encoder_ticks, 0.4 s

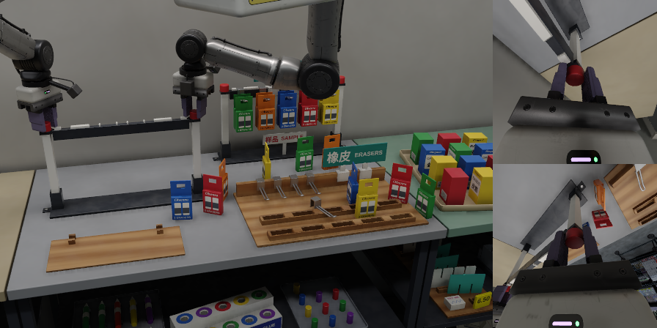R joints 1 12 -37 113 11 -107 106, 319 -88 1097, 0 0 -100, -91 -42 0, 28. L joints 66 37 -104 83 72 -60 -109, 517 232 1096, 0 0 -100, -30 95 0, 28. Torso joints 717. Base. Camera -715 779 1583, 63 -65 -43, -72 -70 0
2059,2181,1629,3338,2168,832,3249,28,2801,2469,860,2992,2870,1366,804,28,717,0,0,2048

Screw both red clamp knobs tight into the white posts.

1984,2060,1753,3338,2034,820,3573,43,2833,2461,806,2991,2897,1396,358,43,717,0,0,2048
